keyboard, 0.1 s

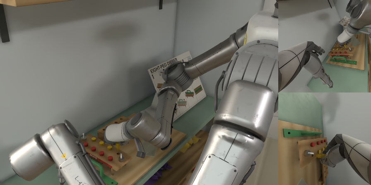R -70 641 869, 7 76 65, -100 1 10, 5, tips 16 36 134, 17 66 135, 7 49 68, -11 46 60. L -205 540 643, 6 93 35, 12 34 -93, 104, tips 9 10 133, 25 -112 135, 7 -113 135, -11 -113 131. Camera 759, 1 44 90, 100 -2 0

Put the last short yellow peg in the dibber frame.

R> f2 w1 k1 j1 x5
